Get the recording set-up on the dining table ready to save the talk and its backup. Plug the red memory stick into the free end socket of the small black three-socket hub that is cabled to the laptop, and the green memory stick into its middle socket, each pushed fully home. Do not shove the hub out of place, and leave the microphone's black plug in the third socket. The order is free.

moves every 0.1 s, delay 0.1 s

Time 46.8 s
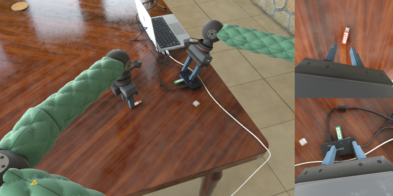C547 R539704472461590482457500590052e676659432 L476700429511599508558500418042e422624309

L501502500
L501507500
L501512500e502504507
L501515499e502505507
L502514500e502506507
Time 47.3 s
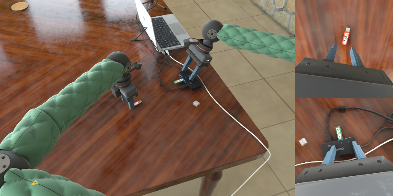C547 R539704472461590482457500590052e676659432 L476703429511599508558500419042e422625310

L501513499e502507507
L501508500
hold
L501500500
L501499500500500500460
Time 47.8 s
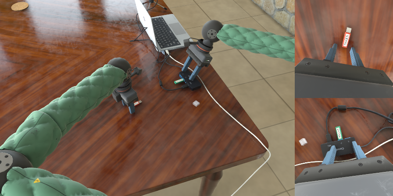C547 R539704472461590482457500590052e676659432 L476709429511599508558500419042e423626311

L501499499500500500460
L501499499500500500466
hold
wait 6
L502499500
hold
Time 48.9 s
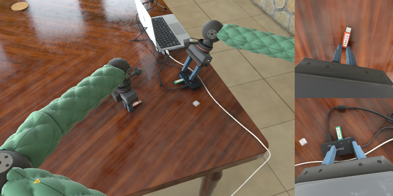C547 R539704472461590482457500590052e676659432 L476709429511599508558500419015e422626310

hold
hold
L501490501
L503480502
L509470508500501500500
L517469514499502500500e510488521
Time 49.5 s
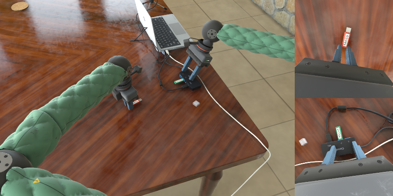C547 R539704472461590482457500590052e676659432 L476705429511599508558500419015e423625310

L528473526499504501500e517487536
L537482534499505501500e523491547
R501515498 L541492538500506501500e527496552
L543497539500506501500e530499553
L543499539500506502500e532501552
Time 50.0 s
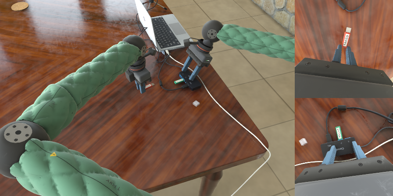C547 R539704472461590482457500590052e676659432 L491695443511599506553499415015e431619327

R500515497 L543500539500506501500e535504553
L541503538500506501500e535505548
L538508535500505501500e535508545
L529518525
L518526515
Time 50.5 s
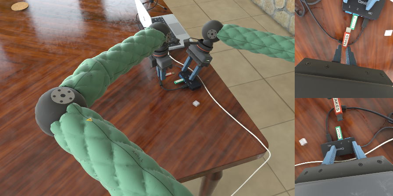C547 R539704472461590482457500590052e676659432 L512697462509600504544499410015e447619350

L509524506
L506517503
L503508501
hold
L500499499
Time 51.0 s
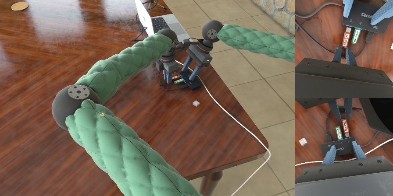C547 R539704472461590482457500590052e676659432 L517707467509600504543500410015e452625356

hold
hold
hold
R500515498
L499499499
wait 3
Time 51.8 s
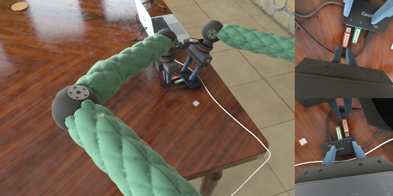C547 R539704472461590482457500590052e676659432 L517707466509600504543500410015e452625356

L502500499
L503500499
L503500500
L503499501
L503499501
L504499501
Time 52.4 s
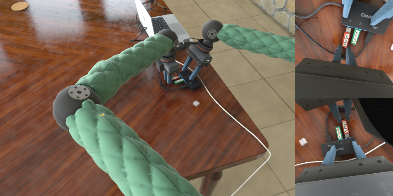C547 R539704472461590482457500590052e676659432 L518707467509600504543500410015e452625356

L504499501e506501506
L504499502
L505499502
L505499502
L505499501501500500500
